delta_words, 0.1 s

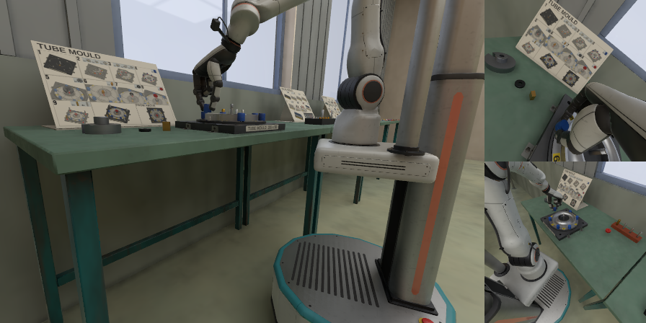R -121 -19 808, -1 100 -2, -80 1 59, 10, tips 22 44 176, 22 86 178, 10 64 89, -14 60 80, -31 60 72. Base. Camera 888, 1 21 98, 100 -3 0

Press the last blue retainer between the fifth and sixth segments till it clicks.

R right 2 down 8 away 10 tipaway 1 cw 2 close 10t501514496i502487496m500500500r500500500l501500500 B500500500
